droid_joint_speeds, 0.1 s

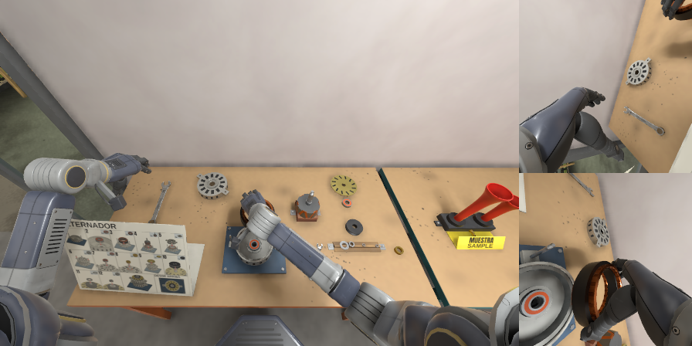R joints 10 19 -60 85 -14 -62 10, 488 5 134, 26 -32 -91, 78 62 0, 96, tips 24 -22 118, 22 116 117, 5 115 120, -13 110 119, -28 110 98. L joints 80 46 -67 105 45 -74 -34, 495 390 310, 20 36 -91, -87 50 0, 96, tips 15 12 123, 21 -106 124, 4 -106 125, -13 -107 122, -28 -104 102. Torso joints 805. Base. Head 0 50. Camera 114 2 812, 64 0 -77, 0 -100 0

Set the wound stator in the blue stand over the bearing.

[-0.20, -0.32, -0.06, 0.27, -0.51, -0.40, 0.50, 0.00, 0.000, 0.000, 0.000, 0.000, 0.000, 0.000, 0.000, 0.000, 0.000, 0.000, 0.000, 0.000, 0.000, 0.000, 0.000, -0.01, 0.00, 0.00, -0.01, 0.00, 0.00, 0.00, 0.00, 0.000, 0.000, 0.000, 0.000, 0.000, 0.000, 0.000, 0.000, 0.000, 0.000, 0.000, 0.000, 0.000, 0.000, 0.000, 0.000, 0.000, 0.000, 0.00, 0.00, 0.00]
